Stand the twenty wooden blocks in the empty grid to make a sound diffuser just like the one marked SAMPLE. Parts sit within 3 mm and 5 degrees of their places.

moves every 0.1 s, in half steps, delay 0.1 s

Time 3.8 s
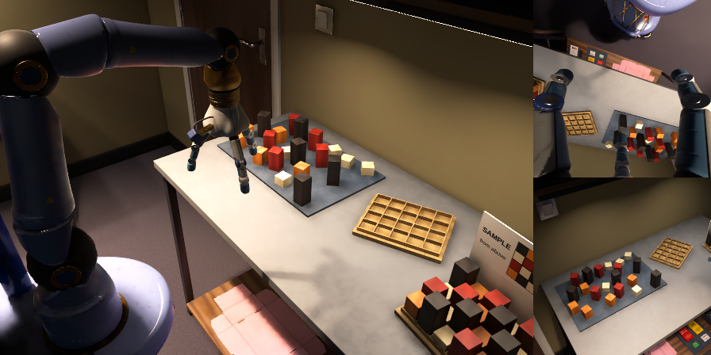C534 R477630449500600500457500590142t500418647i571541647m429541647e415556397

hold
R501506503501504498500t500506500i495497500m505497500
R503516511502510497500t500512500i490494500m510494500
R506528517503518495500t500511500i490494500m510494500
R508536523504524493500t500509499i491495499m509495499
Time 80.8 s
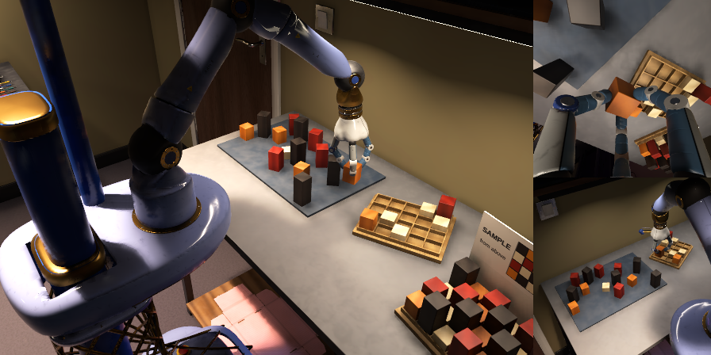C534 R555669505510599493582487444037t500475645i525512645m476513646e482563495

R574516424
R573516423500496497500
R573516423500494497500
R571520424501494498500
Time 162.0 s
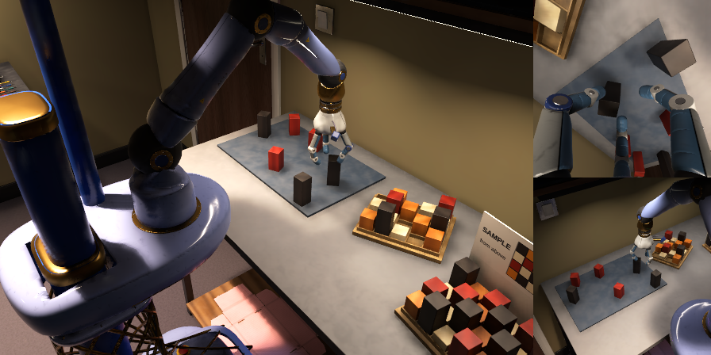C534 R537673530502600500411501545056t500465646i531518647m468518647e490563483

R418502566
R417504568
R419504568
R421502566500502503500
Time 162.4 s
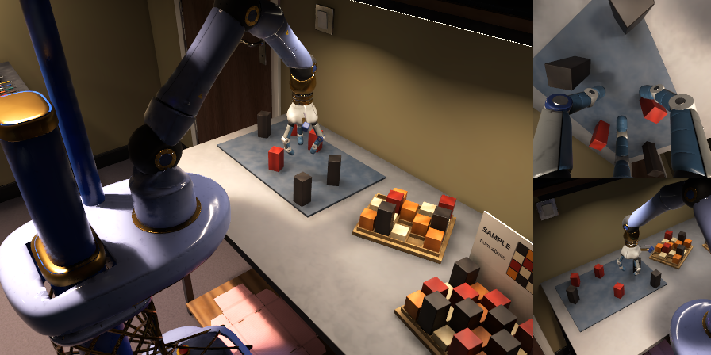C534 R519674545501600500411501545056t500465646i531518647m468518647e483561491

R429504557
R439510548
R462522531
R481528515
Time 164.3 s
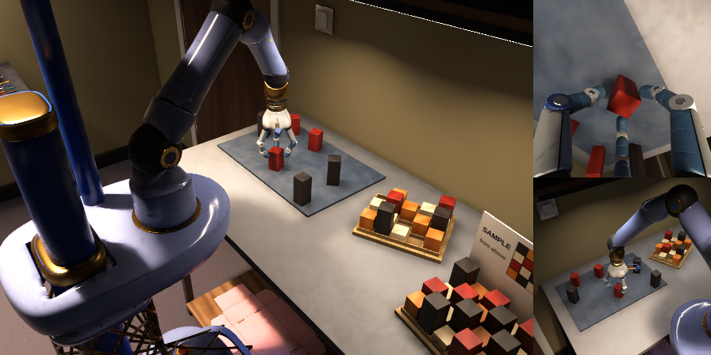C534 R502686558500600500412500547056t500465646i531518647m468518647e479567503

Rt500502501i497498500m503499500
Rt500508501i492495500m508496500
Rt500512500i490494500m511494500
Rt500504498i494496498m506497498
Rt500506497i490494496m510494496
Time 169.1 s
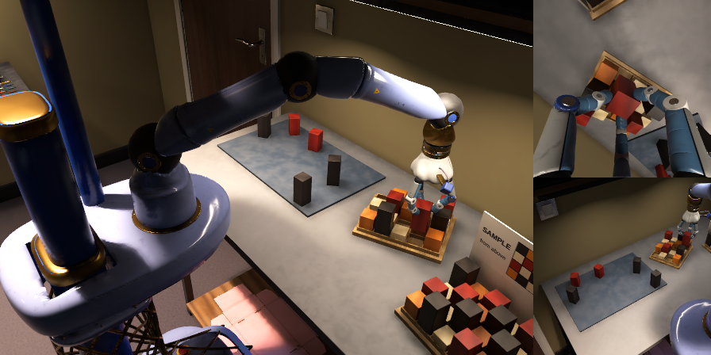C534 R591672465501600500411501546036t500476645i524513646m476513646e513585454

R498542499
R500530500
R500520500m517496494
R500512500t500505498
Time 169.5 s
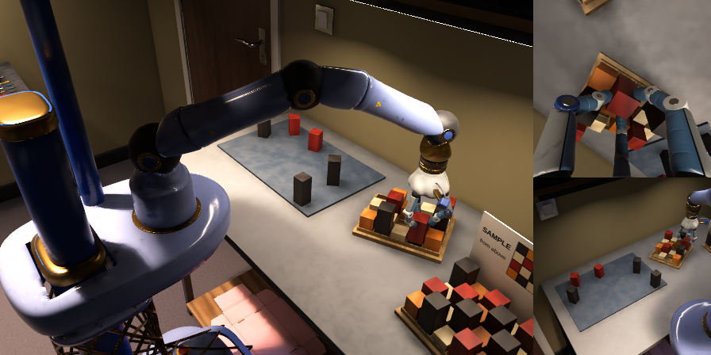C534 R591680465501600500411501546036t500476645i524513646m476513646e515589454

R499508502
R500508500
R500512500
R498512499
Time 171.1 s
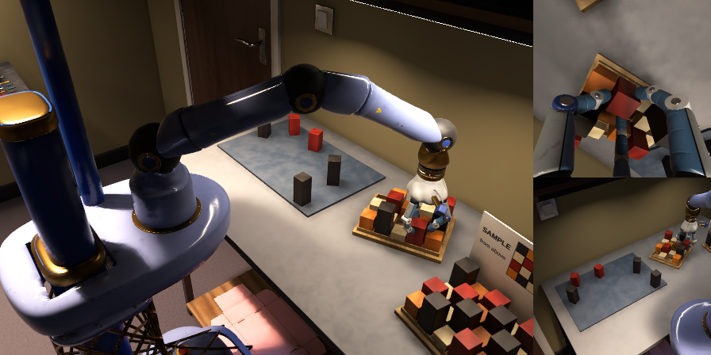C534 R591684465501600500411501546043t500473645i527514646m473514647e516591454

R500490500t500493501m496503500
R499472502t500495501m498502500
R498454506
R492446522500504500500
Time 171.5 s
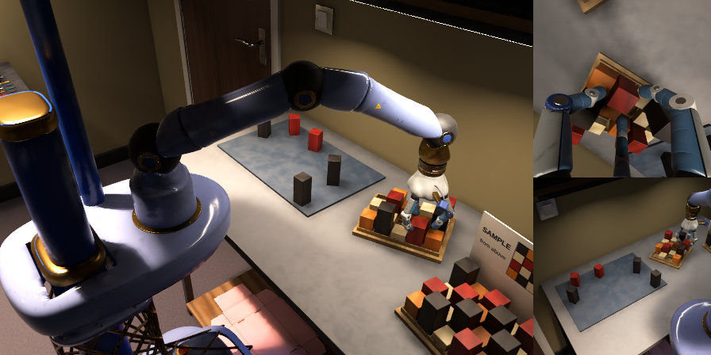C534 R590680465501600500411501546055t500465646i531518647m469518647e515589454

R482452542500512500500
R470470564502522501500
R464488580503530500500
R462498586503534500500e478470550
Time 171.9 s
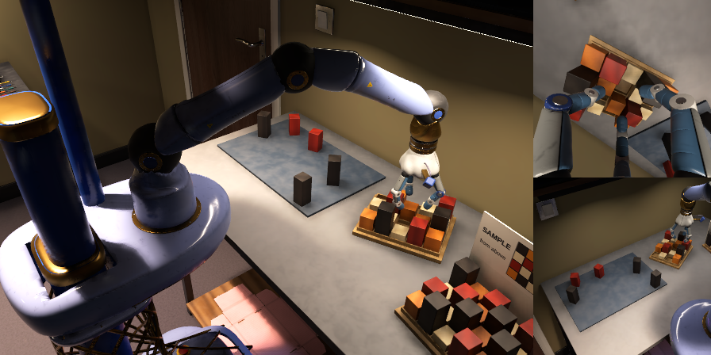C534 R586672474502600501416501554056t500464646i531518647m469518647e511581459

R461500588503536500500
R459500589503536500500
R461500588504536501500
R461500588504536501500
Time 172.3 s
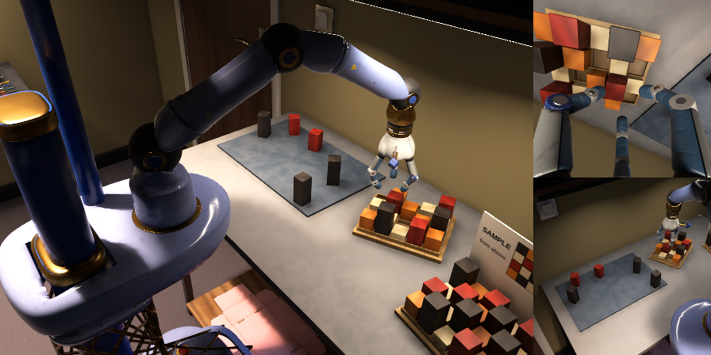C534 R578672494503600502433500575056t500464646i531518647m469518647e506575469

R459500589503536500500
R461500588504536498500
R461500588506534500500
R461500588504534501500
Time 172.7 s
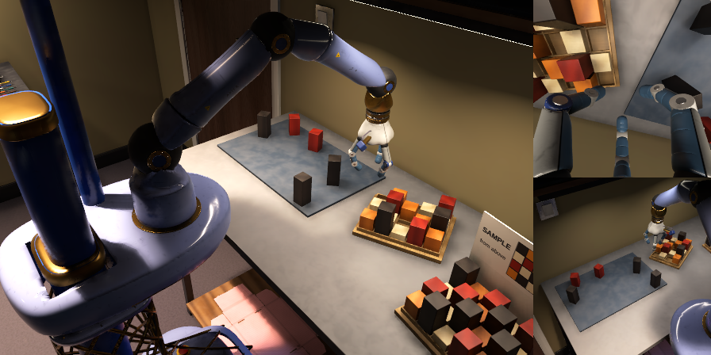C534 R568672516504600505460498591056t500464646i531518647m469518647e501573480

R461502588504536501500
R461502588504536501500
R461500588504536501500
R461500588504534501500
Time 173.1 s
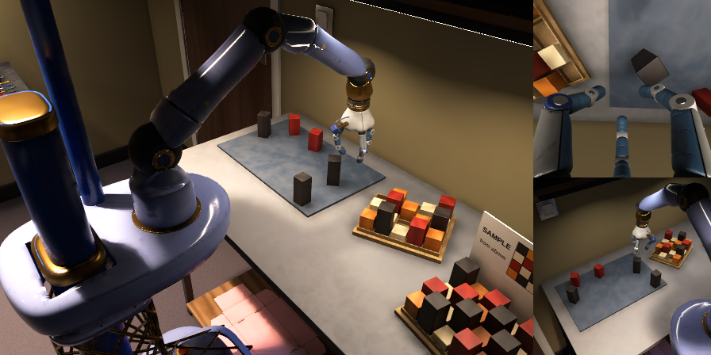C534 R559673535505600506486495599056t500464646i531518647m469518647e496573490

R461502588506534502500
R461502588507534501500
R462500589506536500500
R461500588504536501500
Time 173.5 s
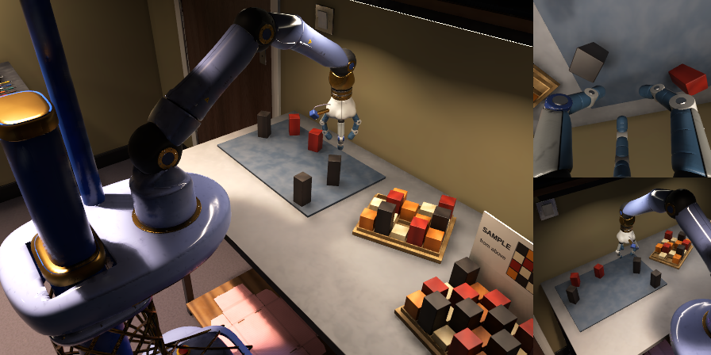C534 R550673555506599509513491599056t500464646i531518647m469518647e491575501

R459502589506536502500
R461502588506534502500
R463502585506534502500
R467506577506530500500
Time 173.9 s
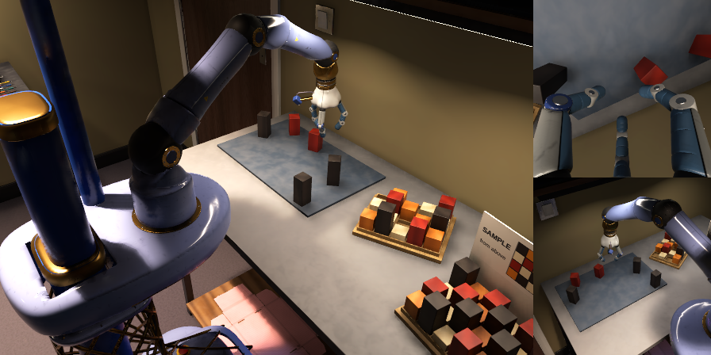C534 R541673574507599510539488591056t500464646i531518647m469518647e485581512

R470510564506522500500
R480520541503512500500
R490526521
R498518509
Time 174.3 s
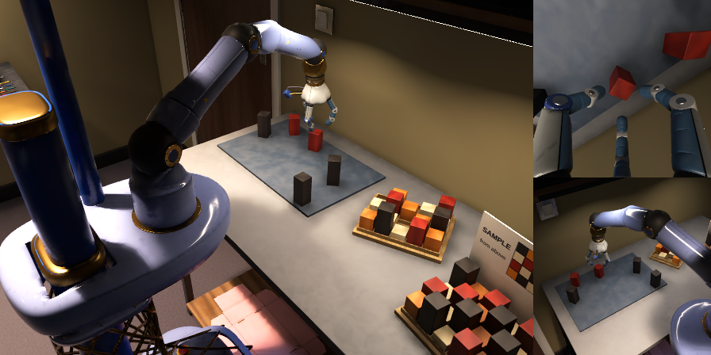C534 R535677586508599511552487585056t500464646i531518647m469518647e482589519

hold
hold
hold
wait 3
R500518497502500501500
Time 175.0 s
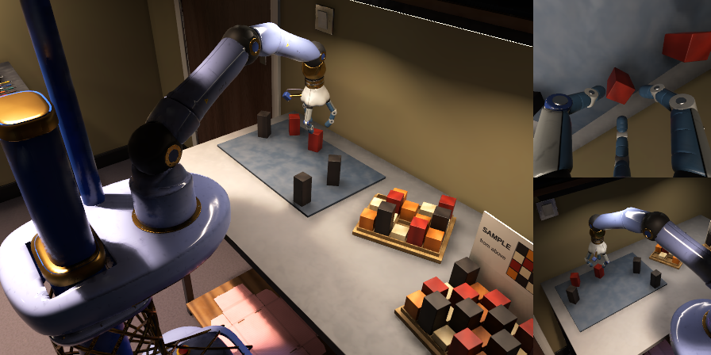C534 R535678587508599511551486585056t500464646i531518647m469518647e482590520

R500536497
R500538497
R500528497
R501516498
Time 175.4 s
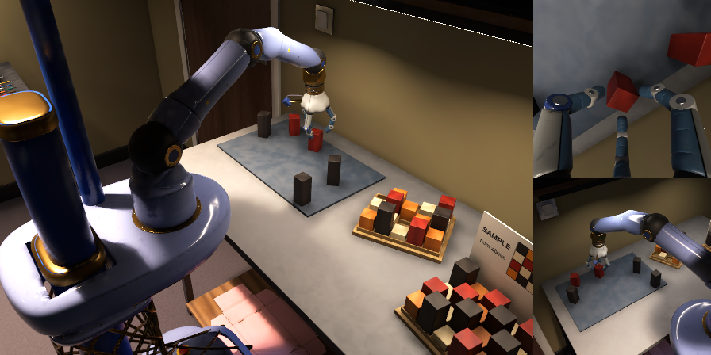C534 R535683586507599512552486585056t500464646i531518647m469518647e483593520

hold
R500500500
hold
Rt500502500i498499500m502499500
Rt500507500i493496500m507496500
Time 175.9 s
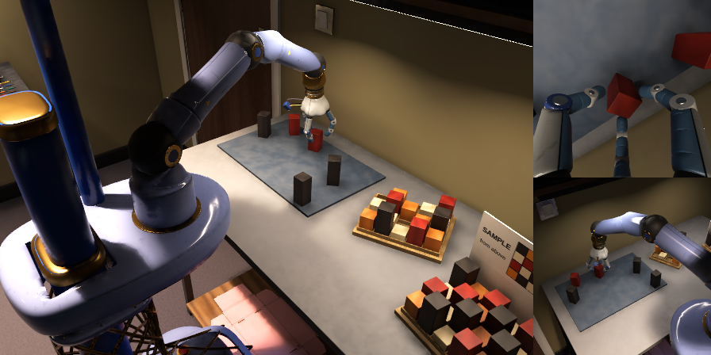C534 R535686586507599512552486585056t500464646i531518647m469518647e483594521

Rt500511500i490494500m510494500
Rt500501500i498499500m502499500
Rt500503499i494497498m506497498
Rt500506497i489495495m511494495
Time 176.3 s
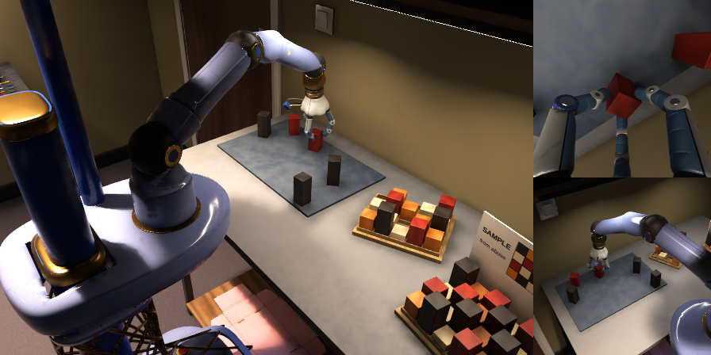C534 R535686586507599512552486585041t500473646i526514647m474514647e483594521

Rt500511497i485492494m515492494
hold
R500494500t500506498
R501476498i487495495
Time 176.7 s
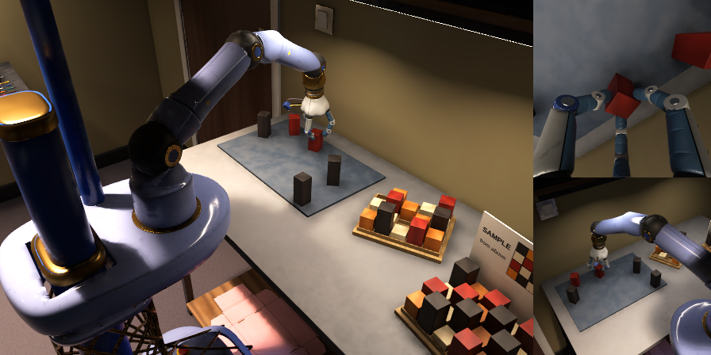C534 R535686586507599512552486585037t500475645i525512646m476512646e483594521

R505456491
R520450467m513495495
R537454445e509462471
R549466429e515464465
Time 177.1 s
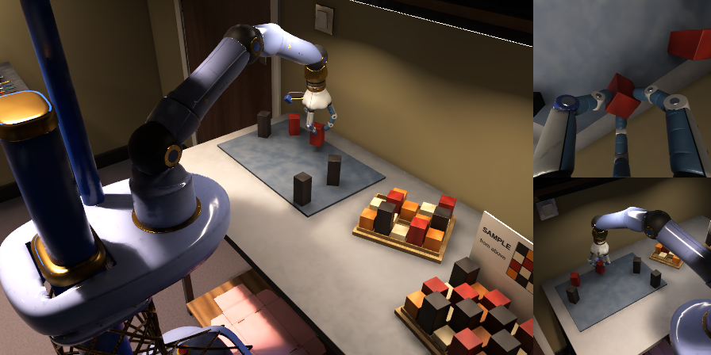C534 R536680585507599512551486585037t500475645i525512646m476512646e483588518

R554478420499498502500
R555482415
R557484414
R555482415
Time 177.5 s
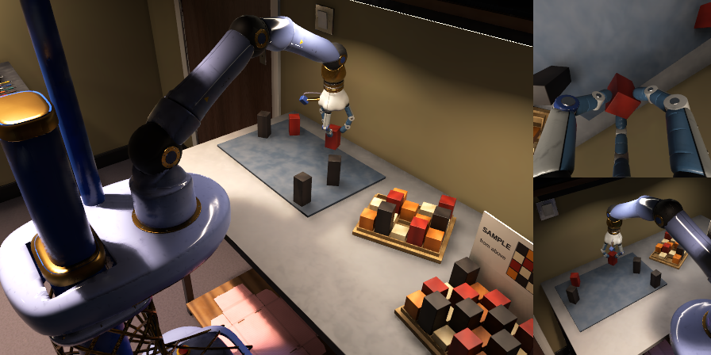C534 R549673566507599512551486585037t500475645i525512646m476512646e488581509

R554484417
R555484416500498500500
R558484415497498500500
R558482415
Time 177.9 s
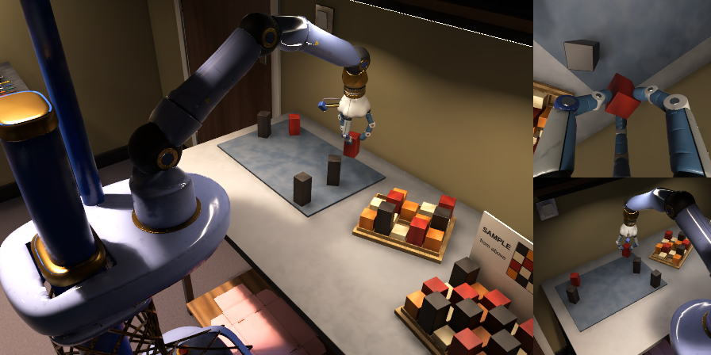C534 R561669548507599512550486585037t500475645i525512646m476512646e494578499

R554484417
R555484416i486496495m514496495
R557484417500498500500
R557484417
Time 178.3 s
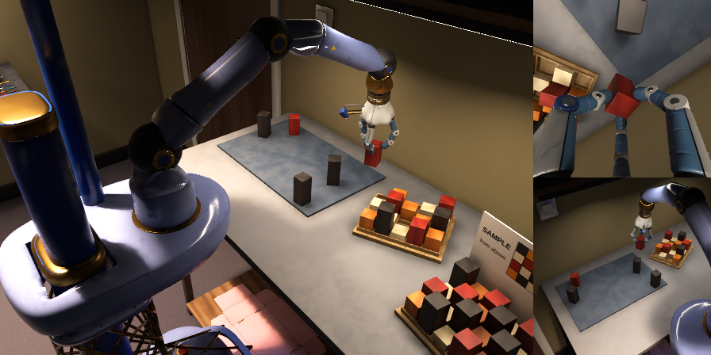C534 R574666529507599511550487586037t500475645i525512646m476512646e500578490

R555484416
R555484415
R554486420
R549492429500498500500
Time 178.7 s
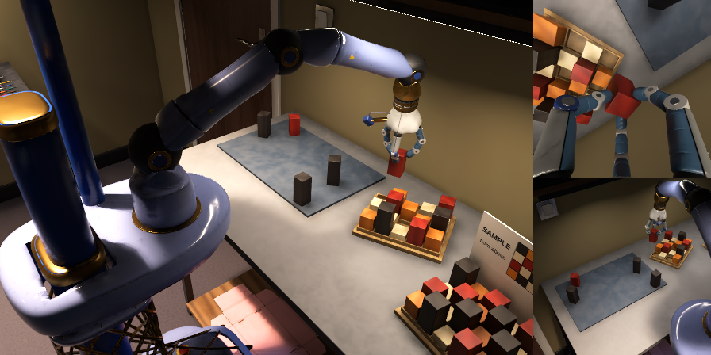C534 R587662511506599511549487586037t500476645i525512646m476512646e507582481

R539502441
R526518461
R513526482
R504518495
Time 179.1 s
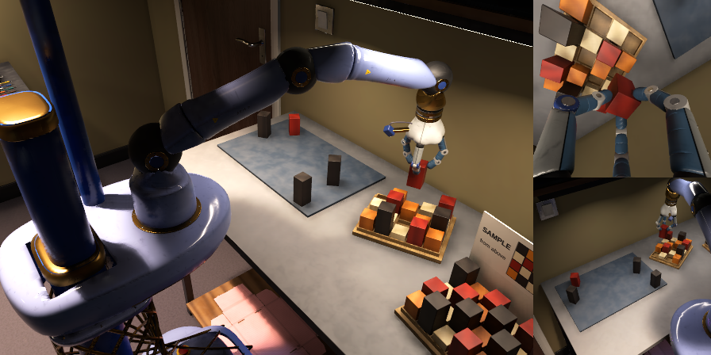C534 R595663498506599512548487587037t500476645i525512646m476512646e513590474

hold
Ri486496495
hold
Rm514496495
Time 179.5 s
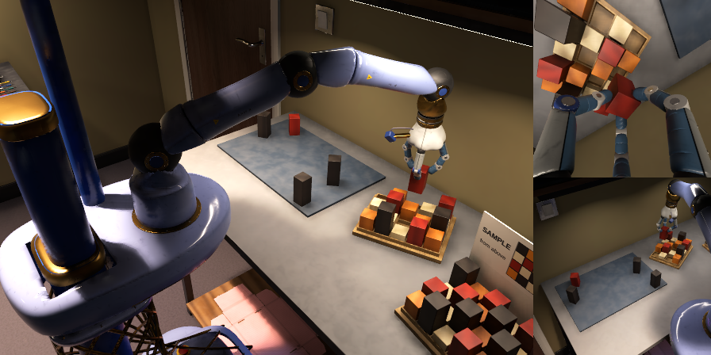C534 R596665497506599511548487587037t500476645i524512646m476512646e514591474

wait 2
R499514502497498500500
R500532503496494502500
R500550503496496502500
R500560500i485497495
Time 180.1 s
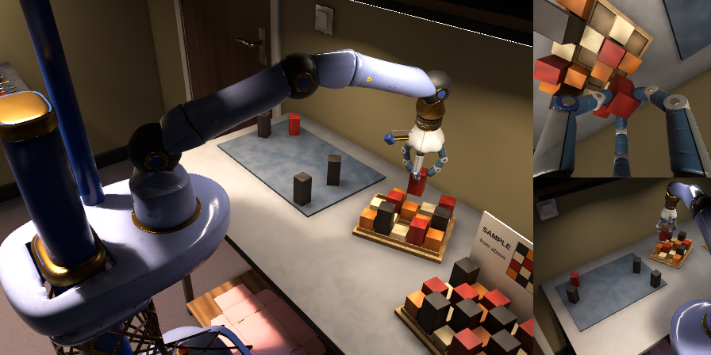C534 R596667498506599510547488587037t500476645i524512646m476513646e514593475

R500552500
R500538500
R500524500m515497495
R500512500i486496495
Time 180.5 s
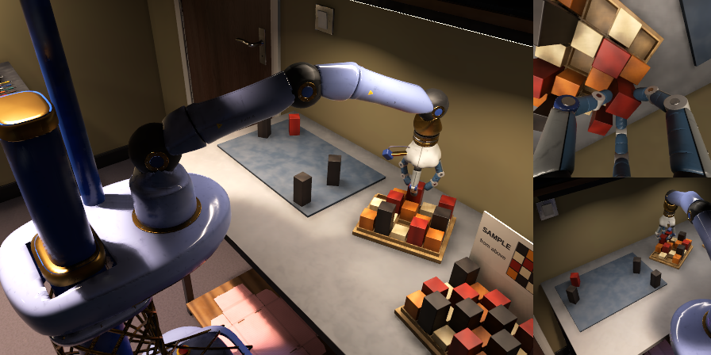C534 R596680498505599509546490588037t500476645i524513646m476513646e516598475

R500508500
R498508499
R500510500
R498512499
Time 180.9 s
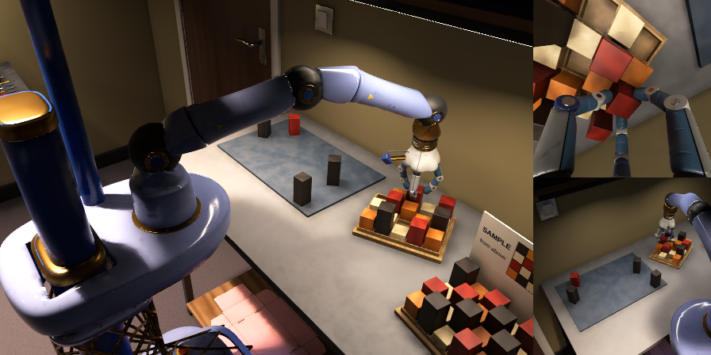C534 R596682498505599509546490588037t500476645i524513646m476513646e516599476

hold
R500500500
hold
Ri485496494
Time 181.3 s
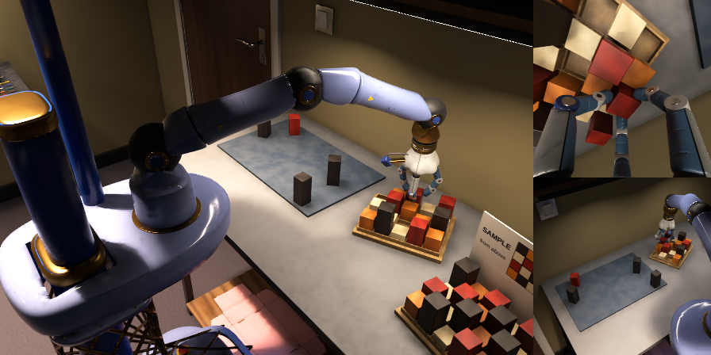C534 R596684498505599509546490588037t500476644i525513646m476513646e516600476

R500500500t500503499i488497496m511497496
Rt500501500i496499499m504499499
R500502500t500499500i501500500m499500500
Rt500499500i501501500m499501500
Rt500498500i501501500m499501500
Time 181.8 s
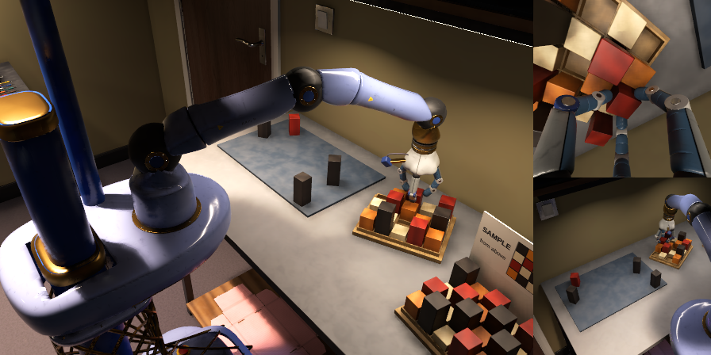C534 R596684498505599509546490588039t500475645i526514646m474514646e517600476

Rt500497500i501501500m499501500
Rt500493500i505503500m496503500
R498496499t500492501i505503500m495503500
R498490499t500493501i503503500m496503500
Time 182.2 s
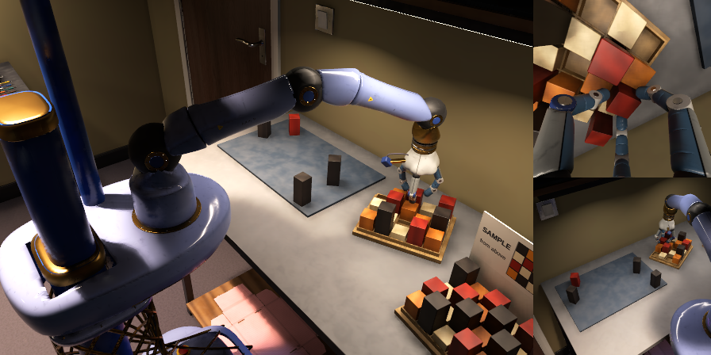C534 R596684498505599509546490588044t500472645i528515646m473515646e517600476

R500470500t500496501
R496450507t500498501
R481442531502496501500
R464448556503494500500e472450529
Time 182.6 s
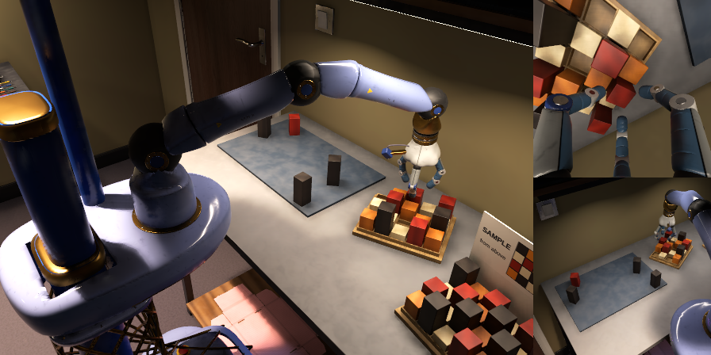C534 R595677499505599509546489588055t500465646i531518646m469518646e515596476

R450468576503490500500t500499500e467450538
R443488586504488501500e468460536
R442498590507488501500
R441500592507488501500
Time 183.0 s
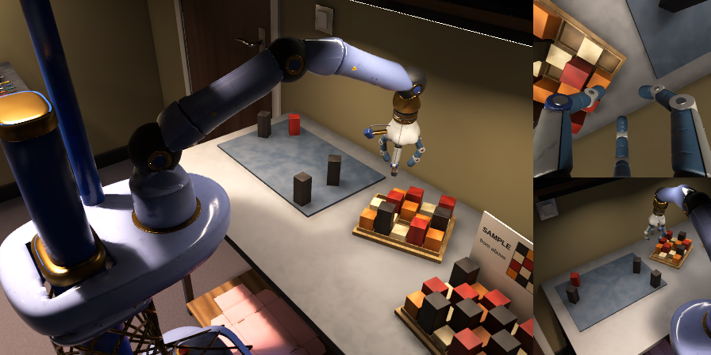C534 R584671516505599513539486591055t500464646i531518646m469518646e509586483

R438500592507486501500
R441500589506486500500
R442498590506488500500
R441500592507488501500
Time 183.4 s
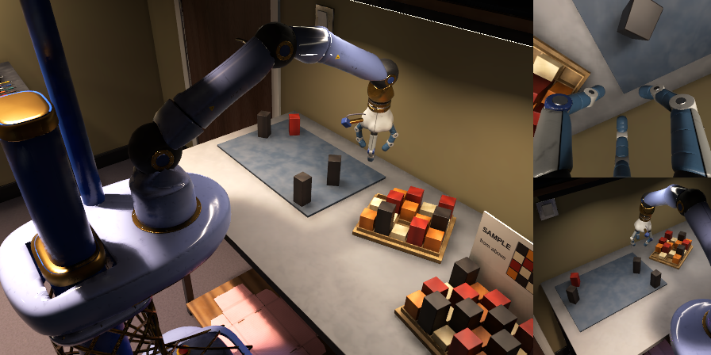C534 R572671534504598517531483594056t500464646i531518646m469518646e502580489

R441500589507486501500
R439500591506486500500
R441500592506488500500
R442500590507488498500
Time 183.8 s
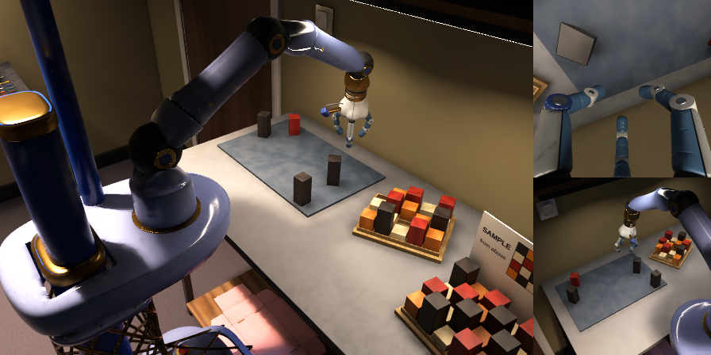C534 R559671554502598522521478595056t500464646i531518646m469518646e497579497

R444498589507488498500
R441500589507488498500
R441500589508486499500
R442500590508486499500
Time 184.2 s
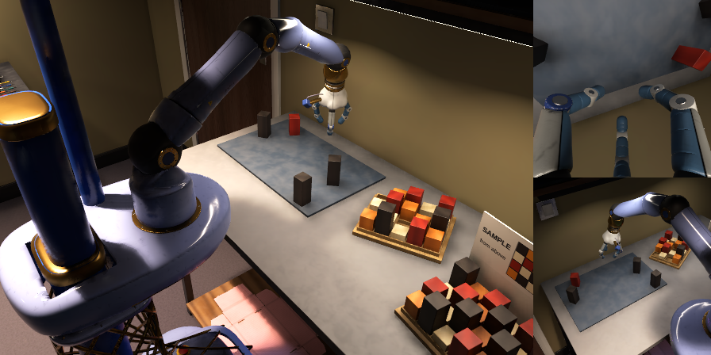C534 R544671577500596527511473596056t500464646i531518646m469518646e492581505

R441500592507488498500
R440500593507488498500
R441500592508488497500
R442502588508488497500
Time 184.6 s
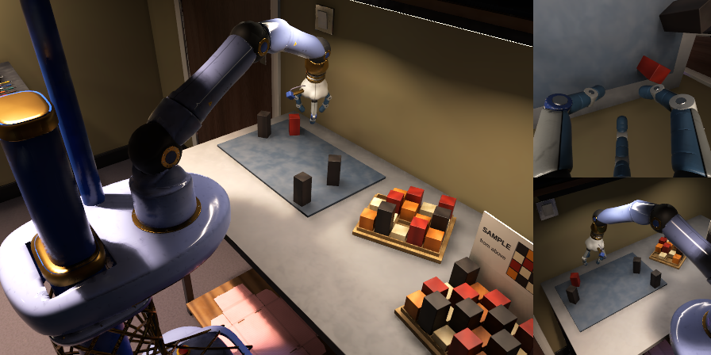C534 R531671597498595532501468595056t500464646i531518646m469518646e487586513

R447504579507490498500
R456508568507492498500
R472520544
R486526522
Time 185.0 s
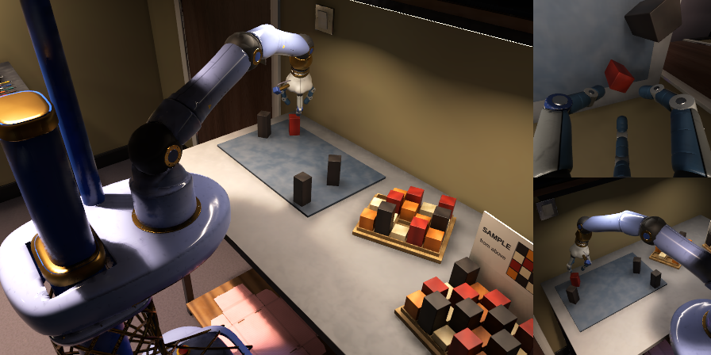C534 R520673613498593535494464593056t500464646i531518646m469518646e483595522

R496518507
hold
hold
hold
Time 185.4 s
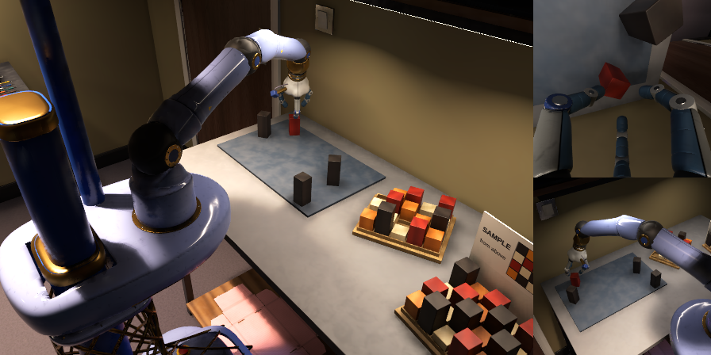C534 R519676615498593536494464593056t500464646i531518646m469518646e482598524

hold
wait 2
R500524500
R498548499
R500552500
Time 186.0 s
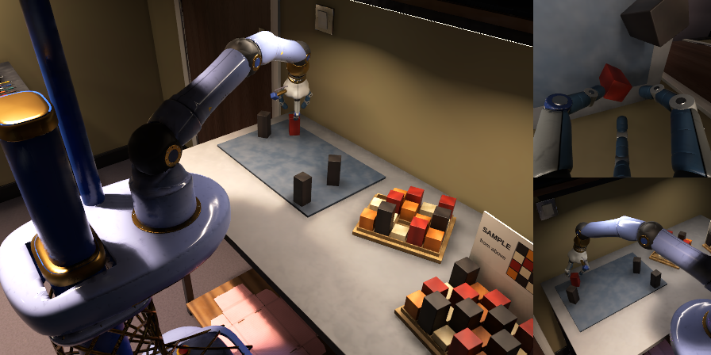C534 R519680615498593536494464593056t500464646i531518646m469518646e482599524

R500540497
R501522498
hold
hold
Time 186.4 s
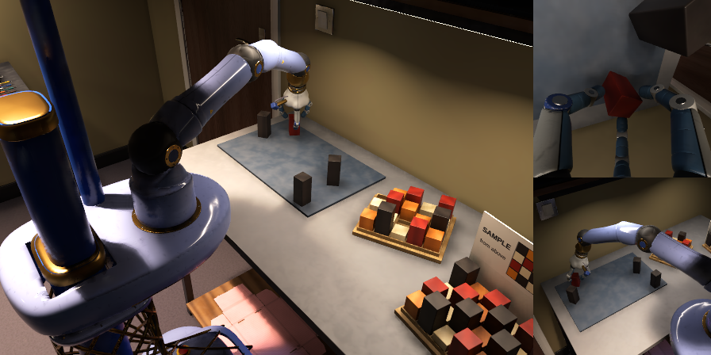C534 R519687615498593536494464593056t500464646i531518646m469518646e483604525

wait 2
Rt500502500i498499500m502499500
Rt500508500i493496500m507496500
Rt500512500i490494500m510494500
Rt500503500i499499500m502499500
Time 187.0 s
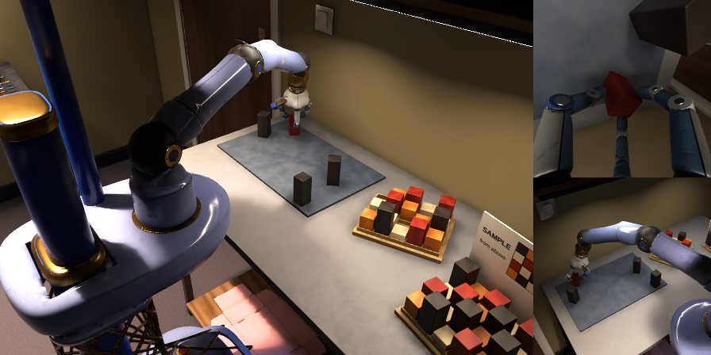C534 R519687615498593536494464593047t500468646i527516646m472516646e483604525

Rt500503499i495497498m505497498
Rt500505497i490495496m510495496
R498496499t500510496i485492494m514492494
R500476497t500508497
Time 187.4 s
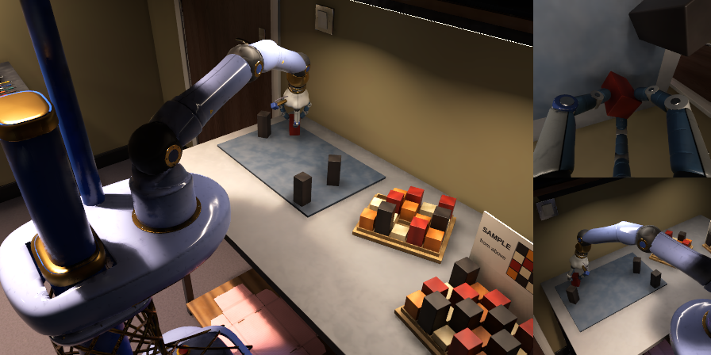C534 R519687615498593536494464593039t500474645i525513646m475513646e483604525

R504454490i487494495
R514448462497494500500m513496495e503448479
R527450433496488499500t500505498i487495495m514497495
R534460416496482499500
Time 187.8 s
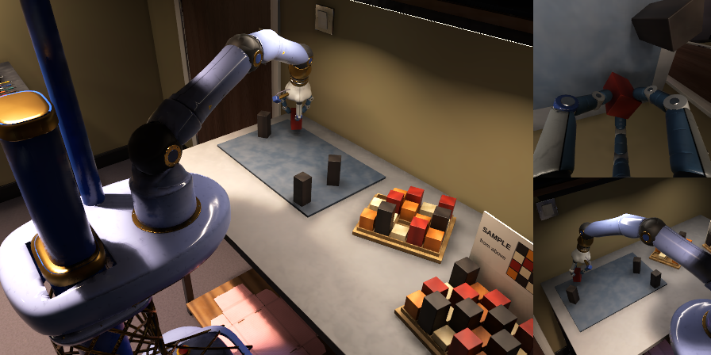C534 R521678609497594535491465593036t500475645i524512646m475511645e483596522

R538468405496478499500i486495495
R539474404497476500500
R538474405497476500500
R540474402496476499500i486496495
